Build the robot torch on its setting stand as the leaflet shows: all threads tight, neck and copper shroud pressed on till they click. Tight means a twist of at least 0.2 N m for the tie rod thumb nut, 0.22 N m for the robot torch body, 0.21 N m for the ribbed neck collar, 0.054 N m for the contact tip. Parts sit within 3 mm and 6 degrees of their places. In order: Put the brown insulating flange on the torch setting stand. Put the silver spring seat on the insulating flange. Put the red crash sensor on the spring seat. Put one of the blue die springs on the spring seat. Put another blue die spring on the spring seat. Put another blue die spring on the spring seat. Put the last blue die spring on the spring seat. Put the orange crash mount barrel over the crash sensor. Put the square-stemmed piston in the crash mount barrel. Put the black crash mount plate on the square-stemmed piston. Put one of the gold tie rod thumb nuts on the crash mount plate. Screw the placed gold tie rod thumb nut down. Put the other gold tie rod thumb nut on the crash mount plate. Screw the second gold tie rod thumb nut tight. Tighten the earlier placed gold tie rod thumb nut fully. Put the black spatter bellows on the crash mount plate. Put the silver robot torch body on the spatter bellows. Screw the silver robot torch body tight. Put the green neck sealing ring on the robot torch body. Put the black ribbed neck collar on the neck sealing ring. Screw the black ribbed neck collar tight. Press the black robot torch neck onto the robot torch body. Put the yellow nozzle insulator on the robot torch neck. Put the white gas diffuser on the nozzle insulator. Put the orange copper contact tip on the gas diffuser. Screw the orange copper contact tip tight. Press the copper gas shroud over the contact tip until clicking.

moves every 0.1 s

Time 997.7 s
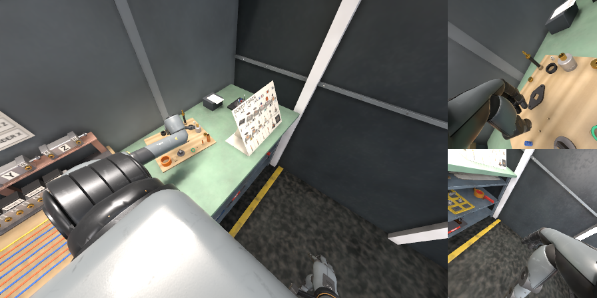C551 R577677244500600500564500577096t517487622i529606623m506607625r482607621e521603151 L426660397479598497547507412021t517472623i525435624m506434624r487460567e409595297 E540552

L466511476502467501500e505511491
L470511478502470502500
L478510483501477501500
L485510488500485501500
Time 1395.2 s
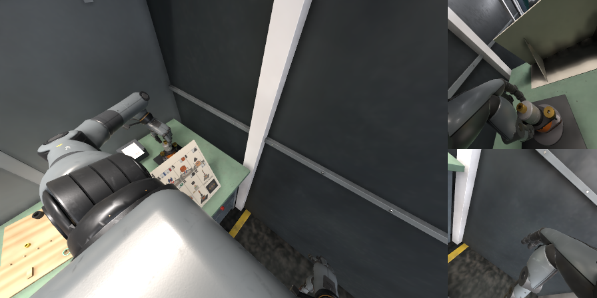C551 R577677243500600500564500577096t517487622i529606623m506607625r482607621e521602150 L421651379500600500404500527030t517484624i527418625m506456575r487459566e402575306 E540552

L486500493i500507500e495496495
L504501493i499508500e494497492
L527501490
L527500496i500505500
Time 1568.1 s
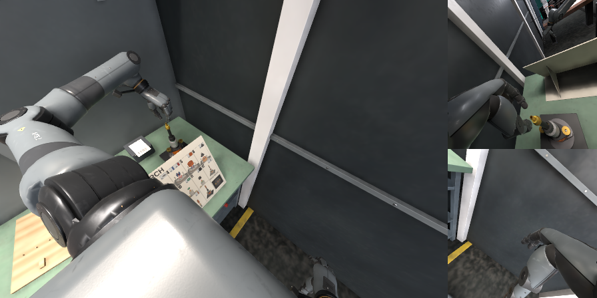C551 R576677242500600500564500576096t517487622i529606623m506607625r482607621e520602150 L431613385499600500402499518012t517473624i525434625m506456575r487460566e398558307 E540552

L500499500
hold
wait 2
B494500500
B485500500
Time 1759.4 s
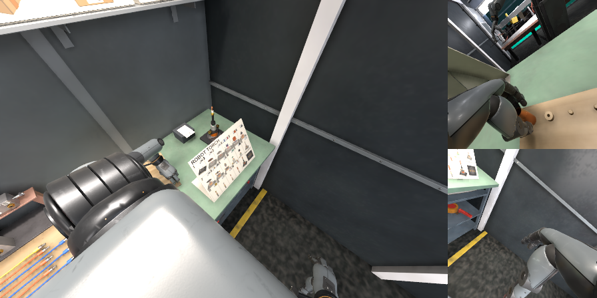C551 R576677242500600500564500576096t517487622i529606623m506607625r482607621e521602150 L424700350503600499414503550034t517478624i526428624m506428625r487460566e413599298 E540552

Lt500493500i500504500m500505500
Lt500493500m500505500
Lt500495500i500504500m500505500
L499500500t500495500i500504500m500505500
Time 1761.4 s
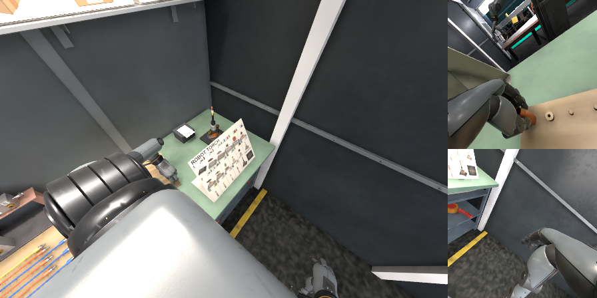C551 R576677242500600500564500576096t517487622i529606623m506607625r482607621e520602150 L423698350502600499413503550014t517469623i525438624m506439624r487459557e412598297 E540552

L500491500t502482494r500499499
L500493499t502481493i499509497
L500494500t502478492i499510497m500511495r500499499
Lt503476491i499512496m500513494
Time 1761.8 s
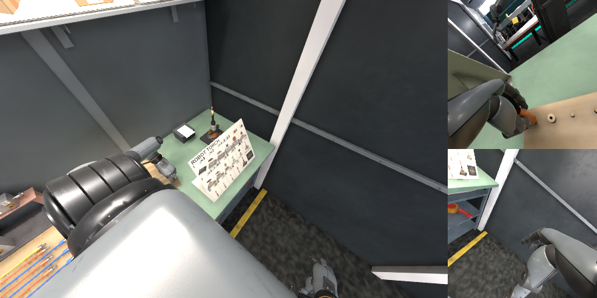C551 R576677242500600500564500576096t517487622i529606623m506607625r482607621e521602150 L423695350503600499414503550014t517469623i525438624m506439624r486458556e410597295 E540552

L500499500t503475491i499513496
Lt503475490
hold
hold
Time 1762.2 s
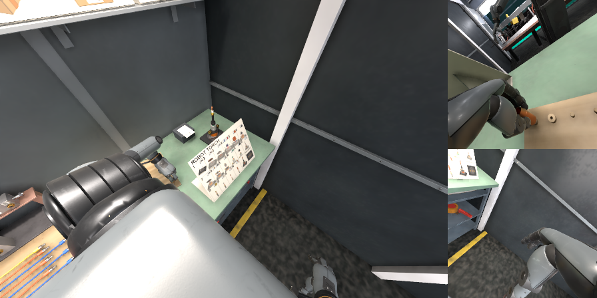C551 R576677242500600500564500576096t517487622i529606623m506607625r482607621e520602150 L423695350503600499414503550013t517468623i525438624m506439624r486457556e410597295 E540552

B506500500
B516500500
B527500499
B537500499
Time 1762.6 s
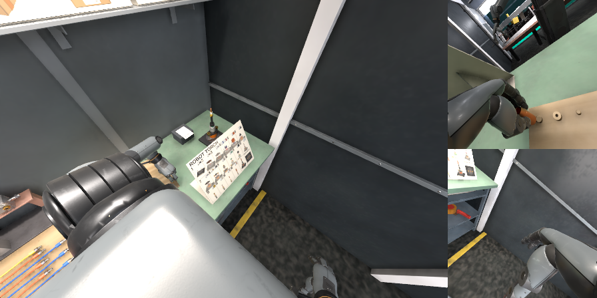C551 R577677243500600500564500576096t517487622i529606623m506607625r482607621e522602152 L424695351503600499414503550013t517468623i525438624m506439624r486457556e411597297 E540552

B547500498
B555500498
B560500498
B563500499
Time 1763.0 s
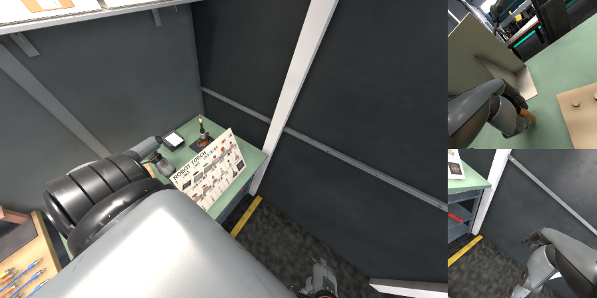C551 R576677242500600500564500576096t517487622i529606623m506607625r482607621e521602150 L424695350503600499414503550013t517468623i525438624m506439624r486457556e410597295 E540552

B565500499
Lt503476491i499513495m500514493 B565500499
B563500498
B558500499
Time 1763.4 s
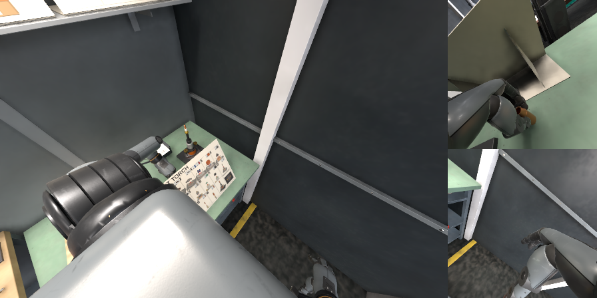C551 R576677242500600500564500576096t517487622i529606623m506607625r482607621e520602150 L423695350502600499414503550013t517468623i525438624m506439624r486457556e410597295 E540552

B551500499
B543500499
B533500499
B523500500
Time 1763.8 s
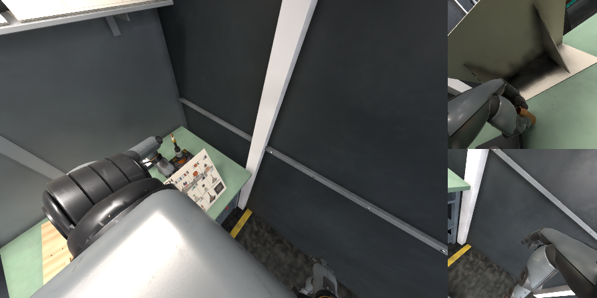C551 R576677242500600500564501576096t517487622i529606623m506607625r482607621e520602149 L423695349502600498414503550013t517468623i525438624m506439624r486457556e409597294 E540552

B512500500
hold
hold
hold
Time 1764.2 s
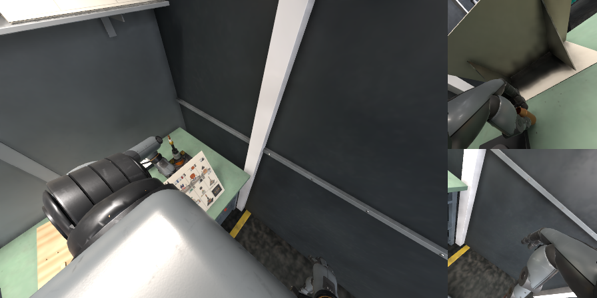C551 R576677242500600500564500577096t517487622i529606623m506607625r482607621e521602150 L423695350502600499414503550013t517468623i525438624m506439624r486457556e410597295 E540552

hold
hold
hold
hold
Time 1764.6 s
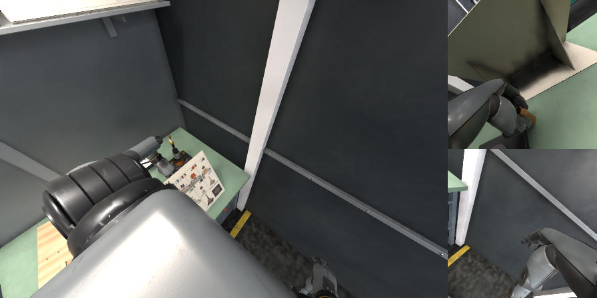C551 R576677242500600500564500576096t517487622i529606623m506607625r482607621e520602150 L423695350503600499414503550013t517468623i525438624m506439624r486457556e410597295 E540552

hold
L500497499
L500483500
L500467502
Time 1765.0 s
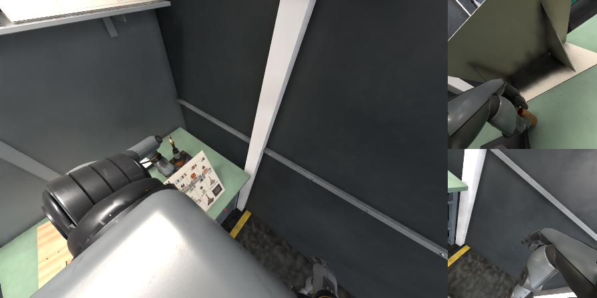C551 R576677242500600500564500576096t517487622i529606623m506607625r482607621e521602150 L424692350503600499413503550001t518461621i524442623m506445622r486457556e408596294 E540552

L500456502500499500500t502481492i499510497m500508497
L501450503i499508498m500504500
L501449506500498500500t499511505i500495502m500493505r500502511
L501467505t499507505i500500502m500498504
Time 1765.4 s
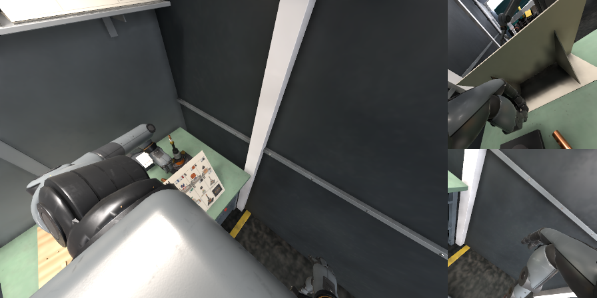C551 R576677242500600500564500576096t517487622i529606623m506607625r482607621e521602150 L424671352502600500413502548000t518456620i524444623m506449621r487459559e399586289 E540552

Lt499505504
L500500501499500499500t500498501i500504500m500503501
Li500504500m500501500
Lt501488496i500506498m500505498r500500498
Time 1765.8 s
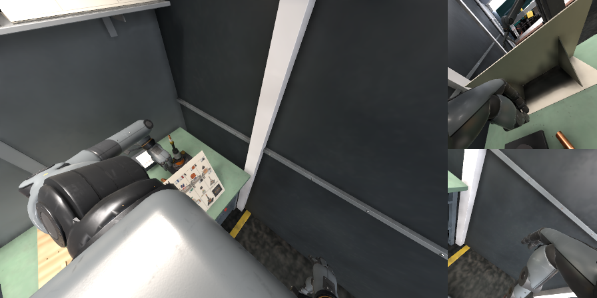C551 R576677242500600500564500576096t517487622i529606623m506607625r482607621e520602150 L424668352503600499412503548000t517460624i524446625m506448625r487459567e398585288 E540552

Lt502481493i499510496m500509495r500500497
Lt502485494i500504498m500508496
Lt500504501i501487503m500510488
Lt499527504i503470504m500513471r500500501
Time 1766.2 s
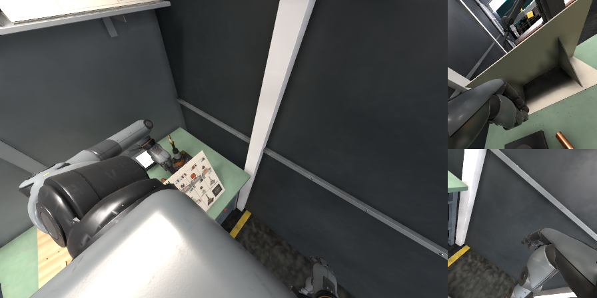C551 R576677242500600500564500576096t517487622i529606623m506607625r482607621e520602150 L424668352503600499412503548000t517457623i524444625m506452621r487459564e398585289 E540552

Lt499551501i504459501m500508462r500500502
Lt497543499i503467498m500498466r500500502
Lt501530496i503477496m500495483r500500502
Lt501515497m500497494
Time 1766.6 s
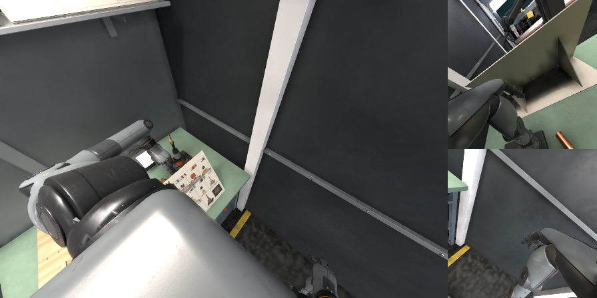C551 R576677242500600500564500576096t517487622i529606623m506607625r482607621e521602150 L424669352503600499412503548060t516505624i528400626m506458578r487459566e399585288 E540552

Lm500498497
hold
R500501500
R500506500e500506500 L500505500e500506500
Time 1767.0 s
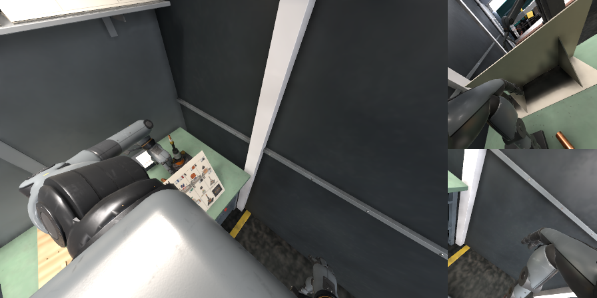C551 R576678242500600500564500576096t517487622i529606623m506607625r482607621e520602150 L424668352503600499412503548071t517513622i529395623m506456575r487459567e398585288 E540552

R500513500e500514500 L500514500e500514500
R500520500e500520500 L500521500e500520500
R500524500e500522501 L500524501e501523501
R500525500e500522501 L500525500e501523501
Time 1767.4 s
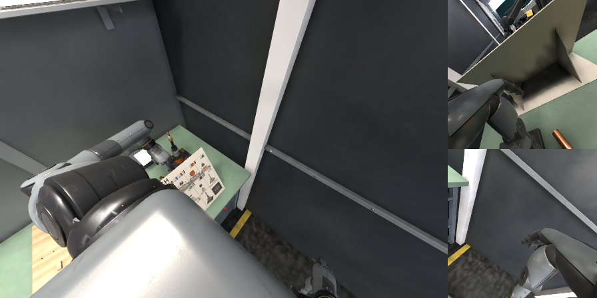C551 R576678242500600500564500576096t517487622i529606623m506607625r482607621e520602150 L424669352503600499412503548071t517513622i529395623m506456575r487459567e399586289 E540552

R500521500e500521500 L500521500e500521500
R500514500e500519499 L500514500e498517498
R500506500
hold
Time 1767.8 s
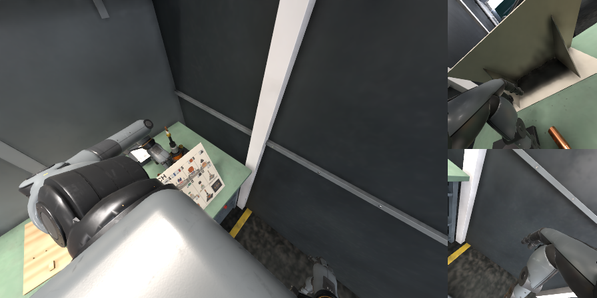C551 R576677242500600500564500576096t517487622i529606623m506607625r482607621e520602150 L424668352503600499412503548071t517513622i529395623m506456575r487459567e398585288 E540552

hold
hold
hold
hold
Le495487506
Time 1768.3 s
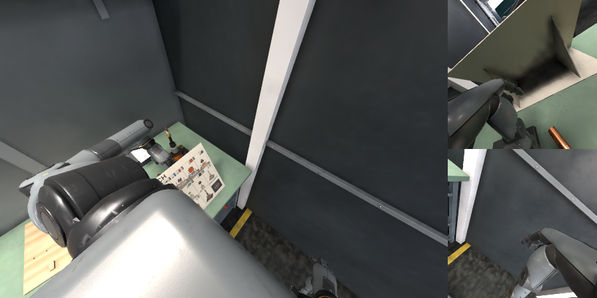C551 R576677242500600500564500576096t517487622i529606623m506607625r482607621e520602150 L424668352503600499412503548071t517513622i529395623m506456575r487459567e398585288 E540552

Le492475513
L500500500e493470516
Le495470517
Le498472518
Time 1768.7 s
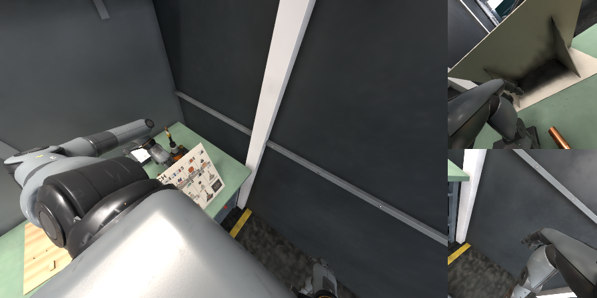C551 R576677242500600500564500576096t517487622i529606623m506607625r482607621e520602150 L424668352502600499412503548071t517513622i529395623m506456575r487459567e396573295 E540552

Le501474518
Le502481514
hold
L500500500
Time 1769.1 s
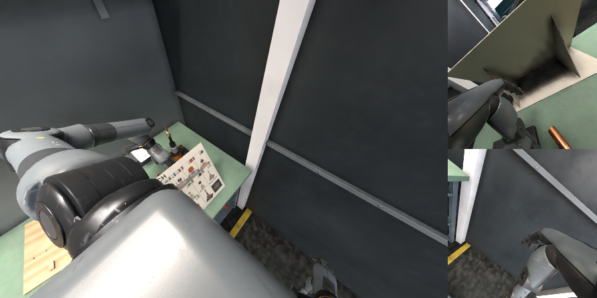C551 R576677242500600500564500576096t517487622i529606623m506607625r482607621e520602150 L424668352503600499412503548071t517513622i529395623m506456575r487459567e396565301 E540552

hold
hold
L499500503499482503500t500499500i500503501
L498501505497465505500t500494502i499512502
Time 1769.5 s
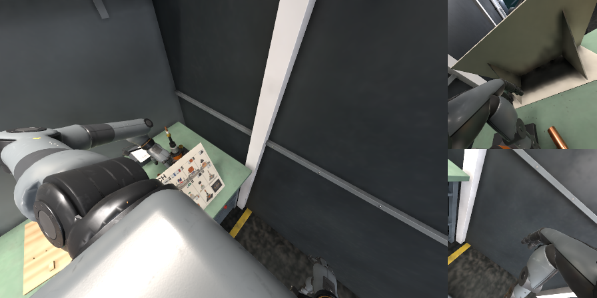C551 R576677242500600500564500576096t517487622i529606623m506607625r482607621e520602150 L423669353500600497405501531069t517512622i529397624m506456575r487459567e395565300 E540552

L496502504496468505500t500489501i498516501e495489494
L494502502494477503500t500484501i499513500
L493503502493481502500t500487500i499510500
L493505502493482501500t500489500i499512500
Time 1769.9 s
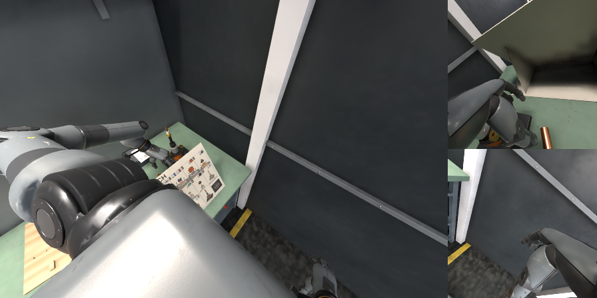C551 R576678242500600500564500576096t517487622i529606623m506607625r482607621e520602150 L421670354498599487400497496044t517495624i527415625m506456575r487459567e394562298 E540552

L493505502493483501500t500488500i499512500
L493504501493483501500t500488500i499511500
L492504501493482500500t500490500i500505500
L492506501493482499500t500501500i500503500e501504500
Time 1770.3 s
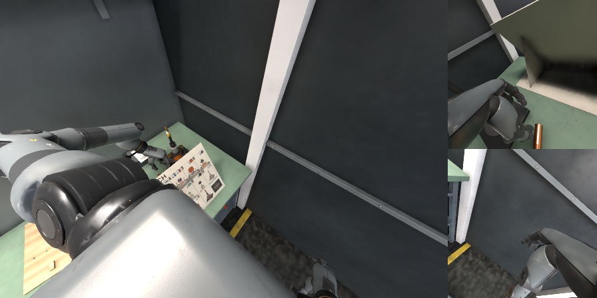C551 R576677242500600500564500576096t517487622i529606623m506607625r482607621e520602150 L417672354502597476405495470025t517483624i526427625m506456575r487459567e394564298 E540552

L492507501493483499500t500492499i499512498m500500498r500500498
L492506502493483499500t500499500i500501500m500500499r500501500
L492506501493483498500i500499500m500500501
L491507500494482497500t500500501i501495501m500500501r500500501
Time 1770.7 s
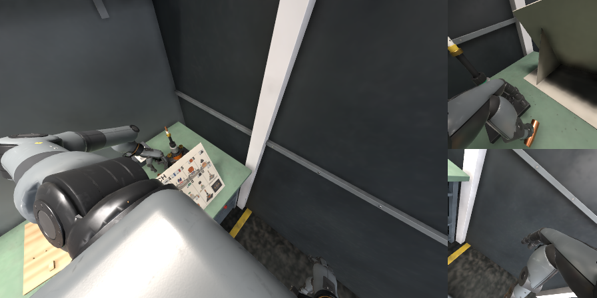C551 R576677242500600500564500576096t517487622i529606623m506607625r482607621e520602150 L414674354512594467416492447022t517481624i526430625m506456575r487460567e395567297 E540552

L492507500494482497500t500499500
L492507500494483497500
L492508500494483496500
L491508500494482496500
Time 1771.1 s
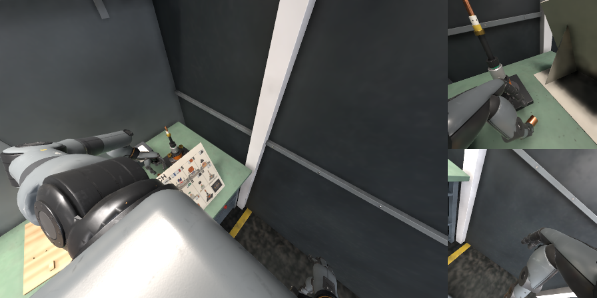C551 R576677242500600500564500576096t517487622i529606623m506607625r482607621e520602150 L411678354527589464433490427021t517480624i526428625m506456575r487460567e395572296 E540552

L491508500495482496500
L492508500495483495500
L494509499495483494500e503516490
L495509498496482494500e502517485
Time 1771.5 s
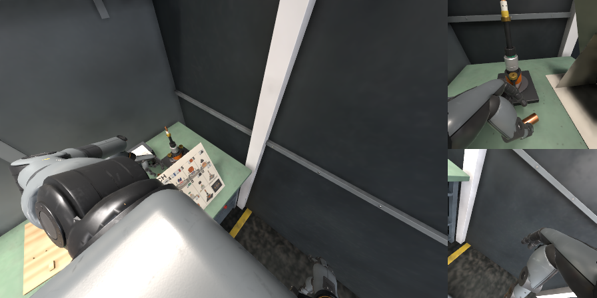C551 R576677242500600500564500576096t517487622i529606623m506607625r482607621e520602150 L409681354544583466453489412021t517480624i526428625m506456575r487460567e396578293 E540552

L496509498496482495500e501514486
L498509498496483495500
L498509498497484494500
L498509498498485494500e503514487
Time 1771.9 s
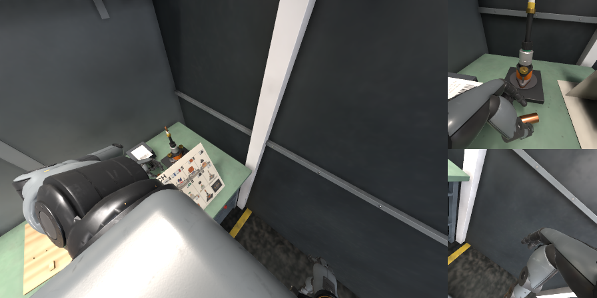C551 R576677242500600500564500576096t517487622i529606623m506607625r482607621e520602150 L408685354558577474476486404021t517480624i526428625m506456575r487460567e397583287 E540552

L499507499499488495500e503511488
L499504498499492497500e502506493
L500502499499496499500e501502497
hold
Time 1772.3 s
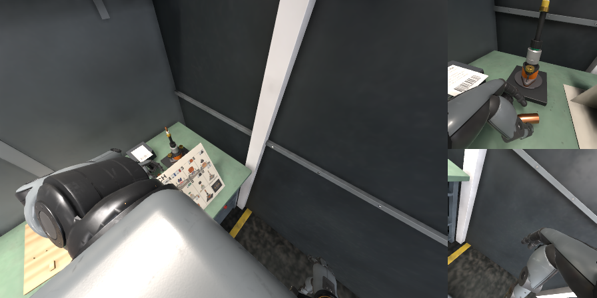C551 R576678242500600500564500576096t517487622i529606623m506607625r482607621e520602150 L408687354564574480486485402021t517480624i526428625m506456575r487460567e398587284 E540552

hold
hold
L501506501
L501512501500499500500
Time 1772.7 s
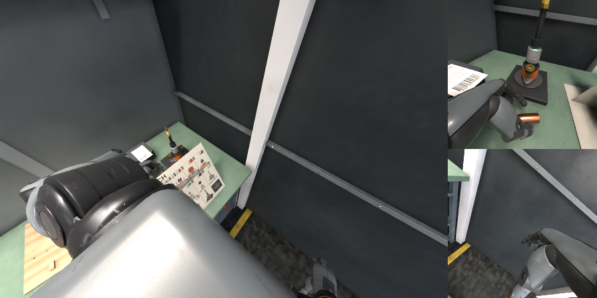C551 R576678242500600500564500576096t517487622i529606623m506607625r482607621e520602150 L408689354564575480486486402021t517480624i526428625m506456575r487460567e399588285 E540552

L501513501
L501511500
L501508500
L500506500
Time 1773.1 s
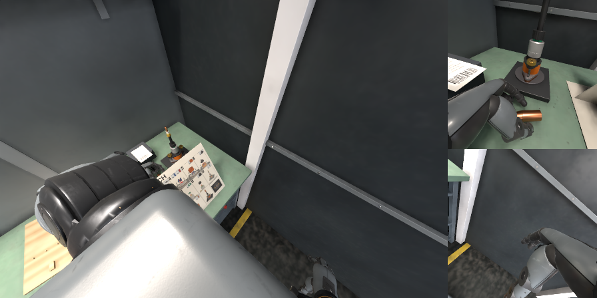C551 R576678242500600500564500576096t517487622i529606623m506607625r482607621e520602150 L408693354564574480486486402021t517480624i526428625m506456575r487460567e402592287 E540552

hold
L500501499
hold
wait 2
L500501500
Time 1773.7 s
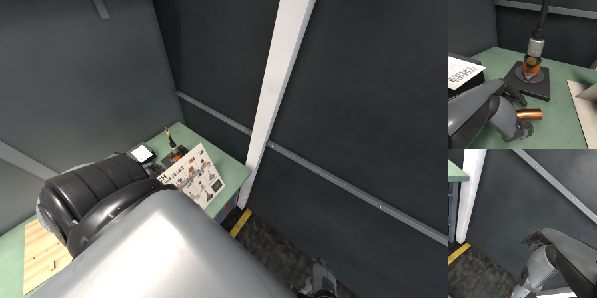C551 R576678242500600500564500576096t517487622i529606623m506607625r482607621e520602150 L408694354564574480486486402021t517480624i526428625m506456575r487460567e403592287 E540552

L500502500
L500503500
L500502500
L500502500
